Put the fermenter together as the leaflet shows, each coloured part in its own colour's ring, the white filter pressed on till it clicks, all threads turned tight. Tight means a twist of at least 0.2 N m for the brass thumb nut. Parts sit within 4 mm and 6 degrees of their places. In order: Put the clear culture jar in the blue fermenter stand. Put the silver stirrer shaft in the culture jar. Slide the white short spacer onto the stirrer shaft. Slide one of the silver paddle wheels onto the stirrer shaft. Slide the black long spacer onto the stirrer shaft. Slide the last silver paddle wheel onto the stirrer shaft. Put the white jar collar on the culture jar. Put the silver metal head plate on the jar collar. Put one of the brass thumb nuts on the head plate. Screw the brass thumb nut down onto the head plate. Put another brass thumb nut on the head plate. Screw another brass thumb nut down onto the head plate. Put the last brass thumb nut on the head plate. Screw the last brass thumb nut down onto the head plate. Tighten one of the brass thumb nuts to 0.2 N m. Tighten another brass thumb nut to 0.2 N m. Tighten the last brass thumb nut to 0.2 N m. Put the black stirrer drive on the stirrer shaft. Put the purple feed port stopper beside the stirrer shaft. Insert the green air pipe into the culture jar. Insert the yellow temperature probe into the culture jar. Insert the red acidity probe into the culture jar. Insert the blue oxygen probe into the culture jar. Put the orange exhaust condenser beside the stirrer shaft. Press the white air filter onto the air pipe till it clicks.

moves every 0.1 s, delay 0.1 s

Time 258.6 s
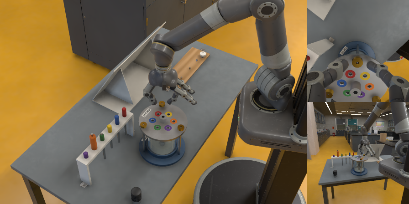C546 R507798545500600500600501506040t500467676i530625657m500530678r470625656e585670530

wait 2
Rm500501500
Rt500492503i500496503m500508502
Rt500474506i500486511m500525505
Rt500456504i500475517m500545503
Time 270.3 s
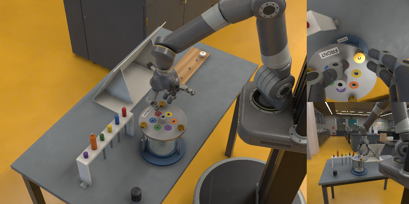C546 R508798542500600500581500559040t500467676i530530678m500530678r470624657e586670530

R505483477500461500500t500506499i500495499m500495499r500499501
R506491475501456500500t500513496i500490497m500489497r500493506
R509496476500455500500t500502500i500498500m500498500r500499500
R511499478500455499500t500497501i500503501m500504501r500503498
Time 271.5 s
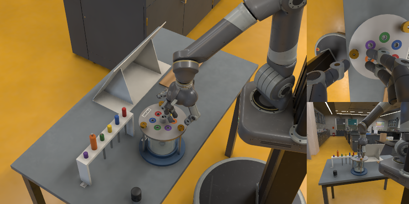C546 R526793517499600501416499555032t500470676i530526678m500526678r470625657e603666536

hold
hold
hold
R499505500
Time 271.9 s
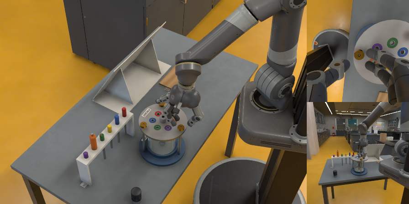C546 R527795516500600500411500546032t500470676i530526678m500526678r470625657e604666536

R498510500
R498514500
R499515500
R500510501
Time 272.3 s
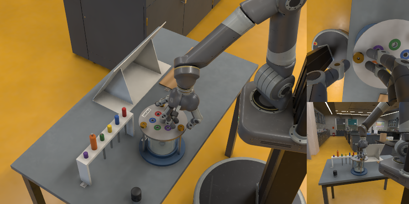C546 R526799516501600500411501546032t500470676i530526678m500526678r470625657e600666534

R500503500
hold
hold
Rt500504500i500497500m500495500
Rt500505500i500496500
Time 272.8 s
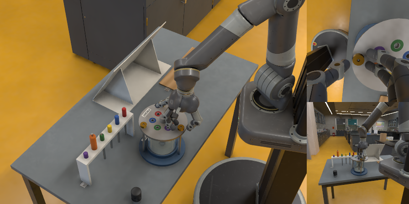C546 R526801516500600500411500546032t500470676i530526678m500526678r470625657e599667533

Rt500505500i500496500m500495500
Rt500505500i500496500m500495500
Rt500505500i500496500m500495500
Rt500505500i500496500m500494500
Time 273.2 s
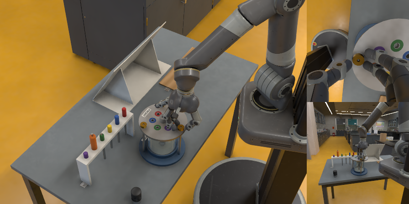C546 R526801516500600500411500546022t500476676i530522678m500521678r470625657e599667533

Rt500505500i500496500m500500499
Rt500499500i500496500m500500499
Ri500496500
Rt500499500i500496501
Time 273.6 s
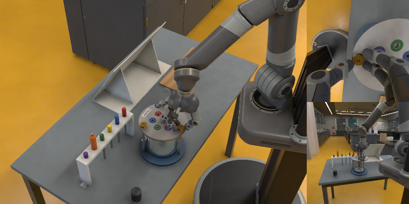C546 R527801516500600500411500546018t500479676i530517678m500520678r470625657e599667533

Ri500496501
Ri500495500
Rt500506498i500496498m500496499r500499501
Rt500516494i500488495m500488496r500495504
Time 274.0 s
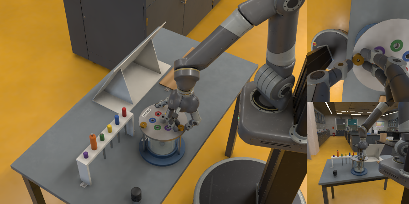C546 R526801516500600500411500546019t500478676i530514679m500520678r470625657e599667533

Rt500524489i500482491m500481492r500493506
Rt500519492i500485493m500484494r500493506
Rt500518492i500484493m500484494r500492506
Rr500492506
